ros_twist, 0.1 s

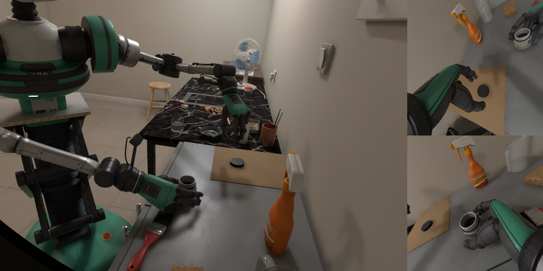R 558 271 30, -16 86 -49, 98 18 -1, 76, tips 15 1 124, 24 92 126, 6 92 125, -10 40 66, -21 39 59. L 466 506 118, 0 -1 -100, -99 13 -1, 63, tips 15 -8 125, 24 -86 126, 7 -86 125, -10 -40 66, -22 -39 60. Camera 1023 -50 479, -71 56 -44, 59 81 8

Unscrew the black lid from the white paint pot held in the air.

right_twist: {linear: {x: -0.003, y: -0.020, z: 0.016}, angular: {x: 0.00, y: 0.00, z: 0.00}}
right_gripper: {position: 0.077}
right_thumb: {thumb_x: 0.000, thumb_y: 0.000, thumb_z: 0.000}
right_index: {index_x: 0.000, index_y: 0.000, index_z: 0.000}
right_middle: {middle_x: 0.000, middle_y: 0.000, middle_z: 0.000}
right_ring: {ring_x: 0.000, ring_y: 0.000, ring_z: 0.000}
right_little: {little_x: 0.000, little_y: 0.000, little_z: 0.000}
left_twist: {linear: {x: 0.000, y: 0.000, z: 0.000}, angular: {x: 0.00, y: 0.00, z: 0.00}}
left_gripper: {position: 0.063}
left_thumb: {thumb_x: 0.000, thumb_y: 0.000, thumb_z: 0.000}
left_index: {index_x: 0.000, index_y: 0.000, index_z: 0.000}
left_middle: {middle_x: 0.000, middle_y: 0.000, middle_z: 0.000}
left_ring: {ring_x: 0.000, ring_y: 0.000, ring_z: 0.000}
left_little: {little_x: 0.000, little_y: 0.000, little_z: 0.000}
